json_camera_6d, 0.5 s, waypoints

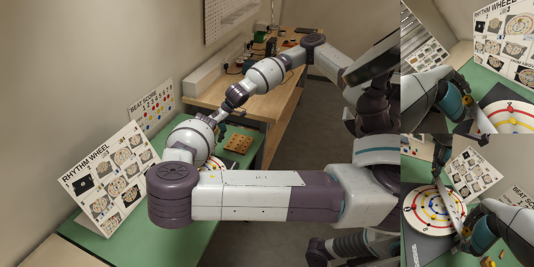R 65 33 1276, 5 79 61, -98 15 -11, 38, tips 22 29 153, 34 90 155, 9 86 154. L -76 194 1062, 4 80 60, 69 -45 56, 36, tips 21 -30 153, 34 -86 154, 9 -87 155. Base. Camera 923, -4 -80 -60
{"right": {"position": [0.065, 0.033, 1.276], "rotation": [0.178, 0.595, -0.783, -0.983, 0.147, -0.111], "gripper": 0.038, "thumb": [0.022, 0.029, 0.153], "index": [0.034, 0.090, 0.155], "middle": [0.009, 0.086, 0.154]}, "left": {"position": [-0.076, 0.194, 1.062], "rotation": [-0.719, -0.393, 0.572, 0.694, -0.450, 0.562], "gripper": 0.036, "thumb": [0.021, -0.030, 0.153], "index": [0.034, -0.086, 0.154], "middle": [0.009, -0.087, 0.155]}, "base": [0.000, 0.000, 0.000]}

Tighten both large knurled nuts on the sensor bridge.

{"right": {"position": [0.065, 0.033, 1.276], "rotation": [0.682, 0.415, -0.602, -0.730, 0.436, -0.526], "gripper": 0.025, "thumb": [0.021, 0.029, 0.153], "index": [0.033, 0.082, 0.153], "middle": [0.009, 0.086, 0.154]}, "left": {"position": [-0.076, 0.194, 1.062], "rotation": [-0.718, -0.393, 0.574, 0.695, -0.451, 0.560], "gripper": 0.036, "thumb": [0.021, -0.030, 0.153], "index": [0.034, -0.086, 0.154], "middle": [0.009, -0.087, 0.155]}, "base": [0.000, 0.000, 0.000]}
